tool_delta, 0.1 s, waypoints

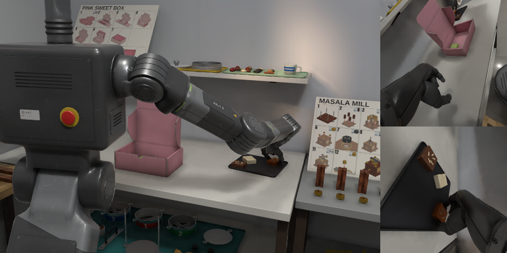R 346 517 1421, 39 86 34, -67 1 75, 22, tips 15 20 124, 15 71 125, 6 44 71, -10 40 63, -21 39 56. L -469 391 1384, 0 100 0, -89 0 -46, 22, tips 15 -21 124, 15 -73 125, 6 -43 74, -10 -40 66, -21 -39 60. Base. Camera 536, 0 26 97, 100 -2 0

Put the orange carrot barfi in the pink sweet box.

R499500498500500500486t500506499i501494499m500500498r500500498l500501498 L499500500500500499499t500500500i500501500m500500500r500500499l500501500 B500500500
